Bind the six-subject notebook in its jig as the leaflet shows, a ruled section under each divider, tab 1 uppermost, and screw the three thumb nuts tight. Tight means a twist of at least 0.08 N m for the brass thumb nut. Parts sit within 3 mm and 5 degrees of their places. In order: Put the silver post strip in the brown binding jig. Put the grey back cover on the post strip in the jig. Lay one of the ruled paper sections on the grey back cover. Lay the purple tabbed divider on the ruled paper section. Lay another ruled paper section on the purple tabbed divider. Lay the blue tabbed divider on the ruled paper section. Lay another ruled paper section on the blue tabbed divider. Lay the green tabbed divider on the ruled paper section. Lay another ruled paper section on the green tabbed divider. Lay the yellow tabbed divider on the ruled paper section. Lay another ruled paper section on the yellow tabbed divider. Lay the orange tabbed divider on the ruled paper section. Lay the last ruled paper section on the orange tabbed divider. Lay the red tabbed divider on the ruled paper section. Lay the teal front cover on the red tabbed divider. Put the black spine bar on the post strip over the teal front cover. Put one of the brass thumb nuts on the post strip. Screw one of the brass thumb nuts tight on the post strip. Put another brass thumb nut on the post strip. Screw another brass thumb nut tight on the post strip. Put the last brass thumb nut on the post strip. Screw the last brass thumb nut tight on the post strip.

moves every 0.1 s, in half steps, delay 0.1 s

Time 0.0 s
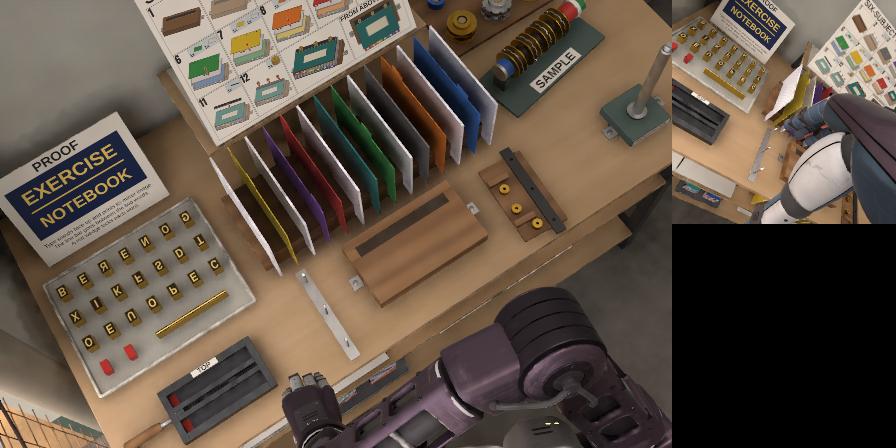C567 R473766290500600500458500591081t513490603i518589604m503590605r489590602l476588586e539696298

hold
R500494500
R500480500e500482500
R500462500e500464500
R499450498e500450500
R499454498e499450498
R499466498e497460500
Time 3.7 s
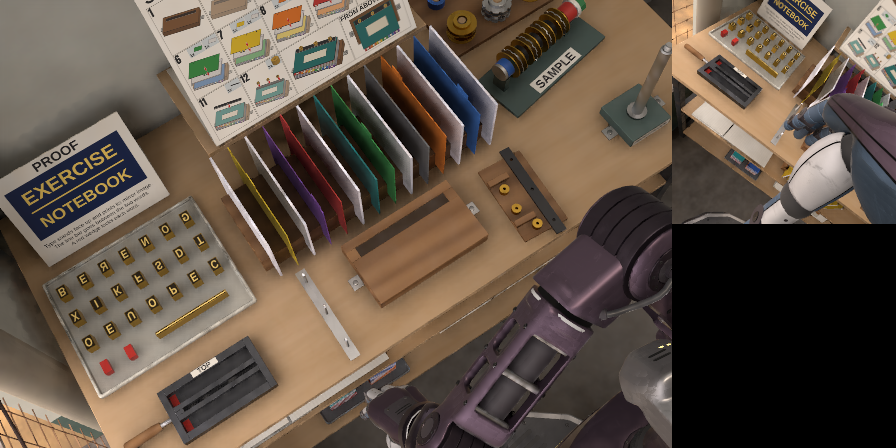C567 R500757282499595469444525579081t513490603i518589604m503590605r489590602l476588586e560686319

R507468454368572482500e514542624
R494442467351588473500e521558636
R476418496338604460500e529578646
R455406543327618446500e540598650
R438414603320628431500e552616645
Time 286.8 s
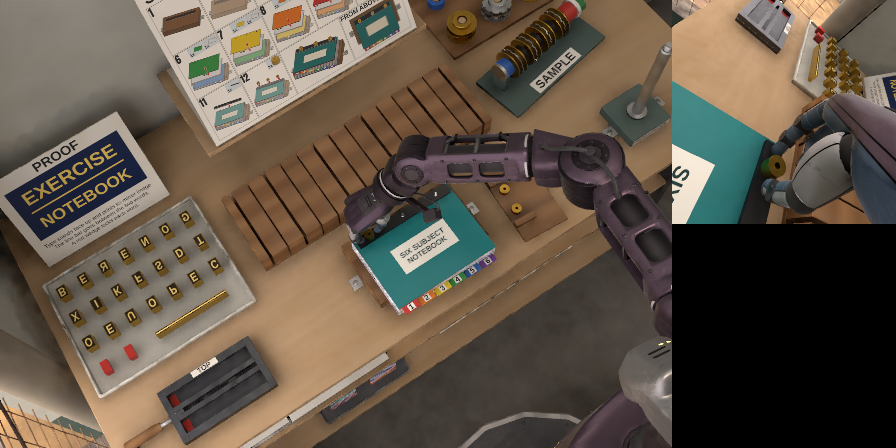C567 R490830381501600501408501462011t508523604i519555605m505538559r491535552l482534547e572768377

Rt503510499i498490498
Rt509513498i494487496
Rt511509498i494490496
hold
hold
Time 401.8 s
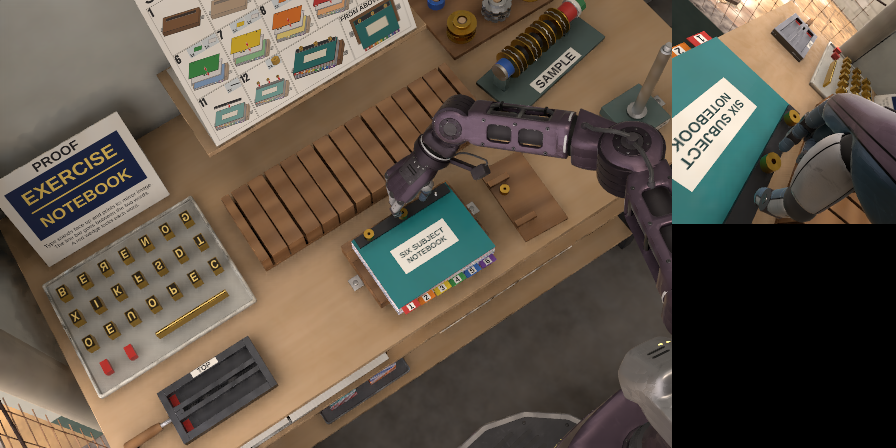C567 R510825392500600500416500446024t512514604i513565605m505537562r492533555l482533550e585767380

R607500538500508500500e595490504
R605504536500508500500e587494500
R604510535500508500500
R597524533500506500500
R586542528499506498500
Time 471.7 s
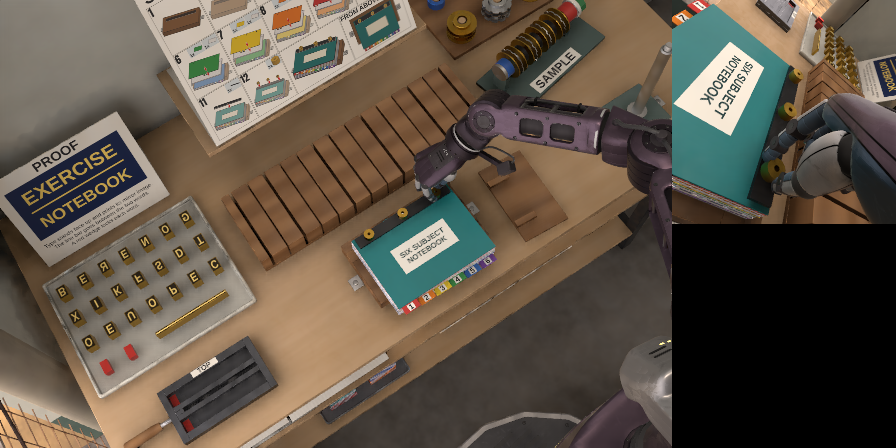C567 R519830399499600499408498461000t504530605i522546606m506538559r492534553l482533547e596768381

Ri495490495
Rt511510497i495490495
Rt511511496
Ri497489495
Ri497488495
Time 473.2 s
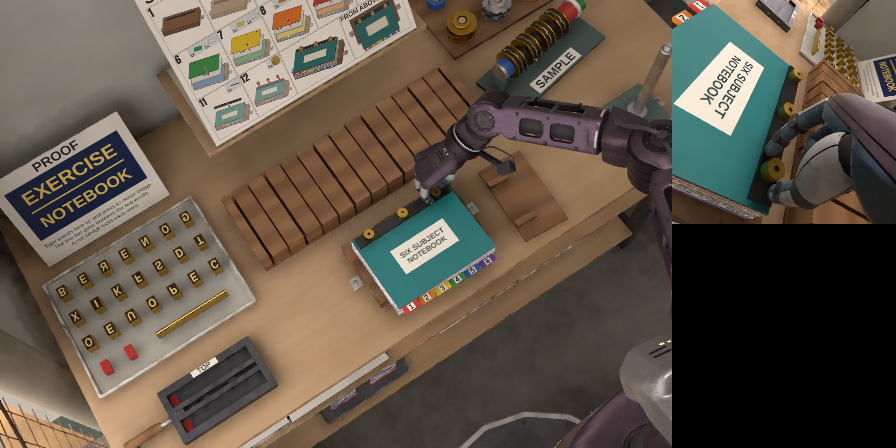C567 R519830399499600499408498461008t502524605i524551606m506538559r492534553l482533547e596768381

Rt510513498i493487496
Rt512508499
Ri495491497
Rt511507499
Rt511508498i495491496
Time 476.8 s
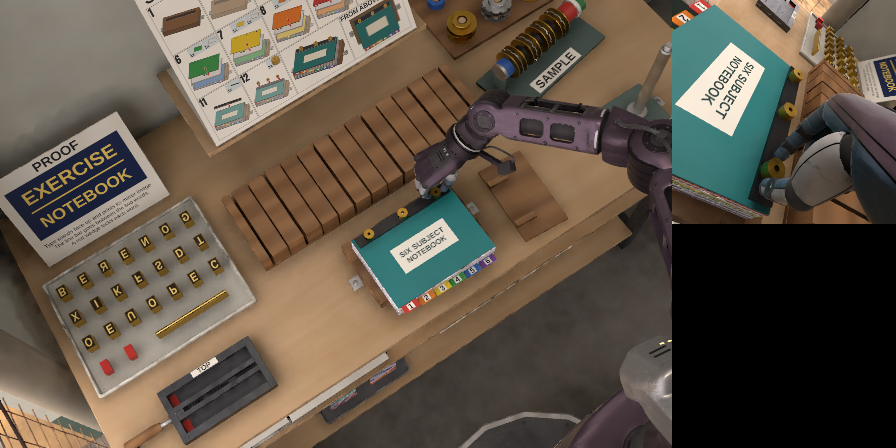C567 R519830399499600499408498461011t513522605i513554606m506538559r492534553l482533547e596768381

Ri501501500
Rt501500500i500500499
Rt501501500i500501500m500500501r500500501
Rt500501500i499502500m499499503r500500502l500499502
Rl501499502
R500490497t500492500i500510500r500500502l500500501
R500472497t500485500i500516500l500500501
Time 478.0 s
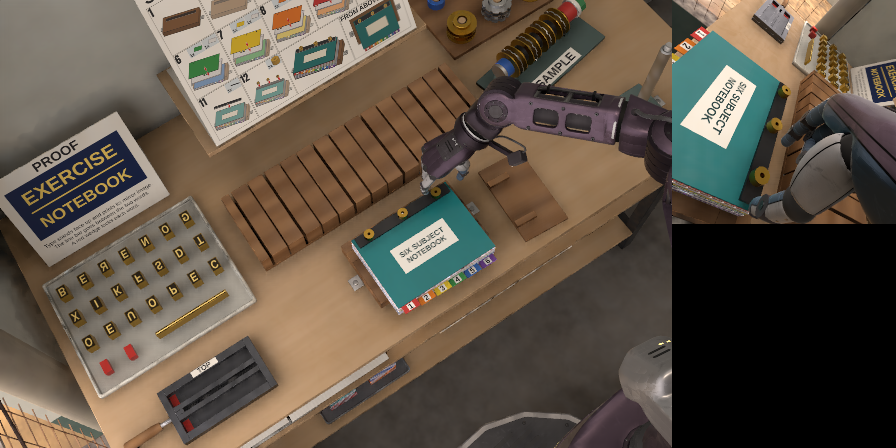C567 R522820398499600499408498461034t513507605i513572606m505536563r492534556l482532550e601763382

R597454477
R592456478e596470480
R579464478
R560474483
R533486489
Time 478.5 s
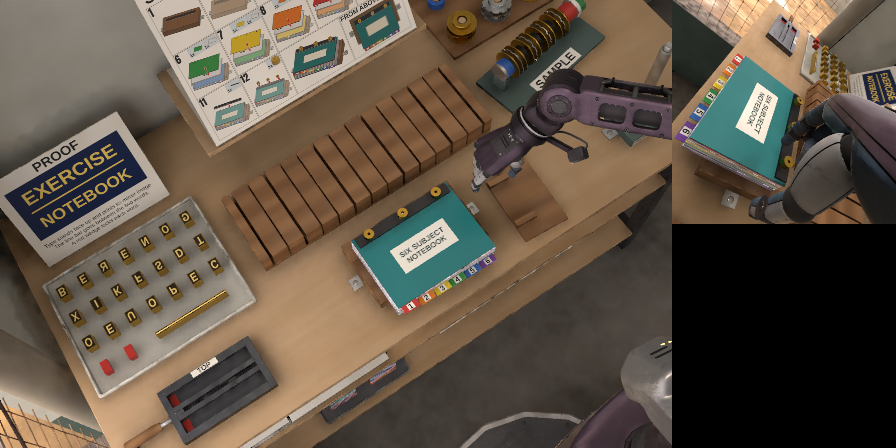C567 R542809394498600499408498461035t513507605i513572606m505536563r492534556l482532550e623757379

hold
hold
hold
R499498498
hold
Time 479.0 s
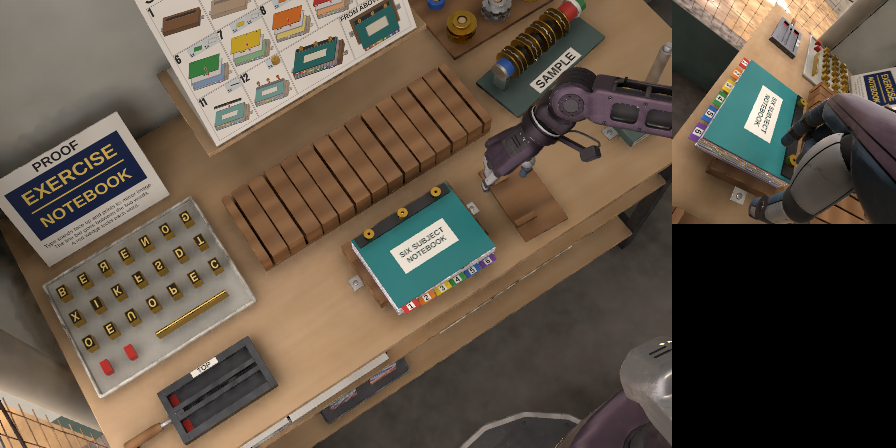C567 R546807393499600499408498461035t513507605i513572606m505536563r492534556l482532550e627756377

hold
hold
hold
hold
hold
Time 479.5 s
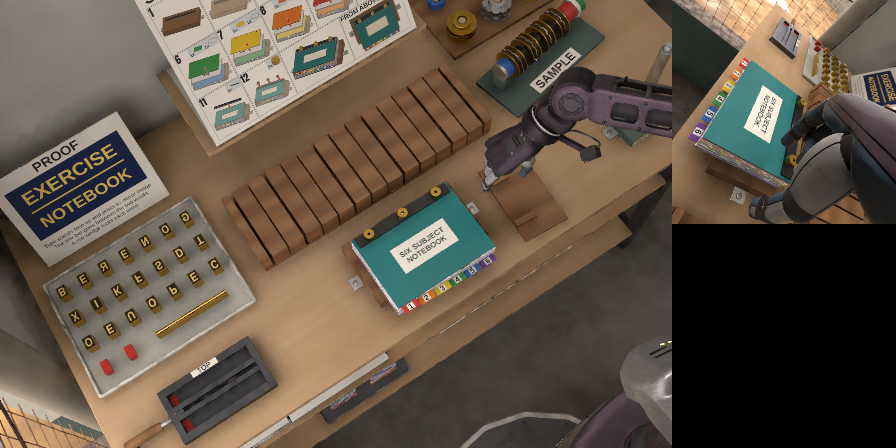C567 R546807393499600499408498461035t513507605i513572606m505536563r492534556l482532550e626756377

hold
hold
hold
hold
hold
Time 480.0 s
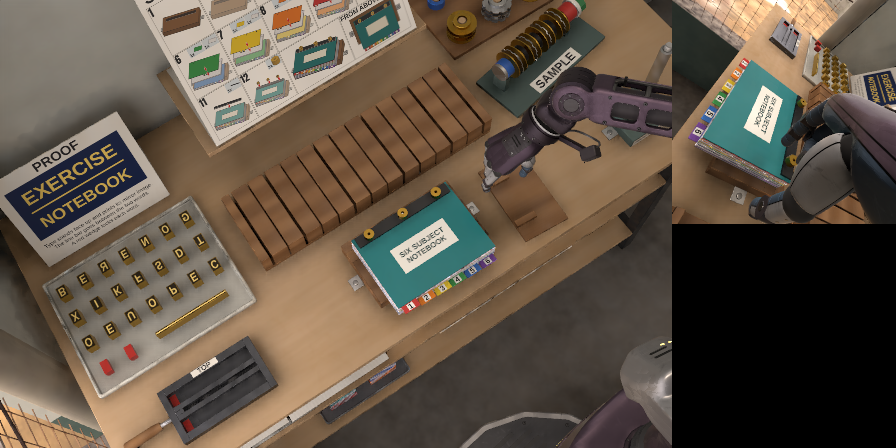C567 R546807393499600499408498461035t513507605i513572606m505536563r492534556l482532550e626756377

done
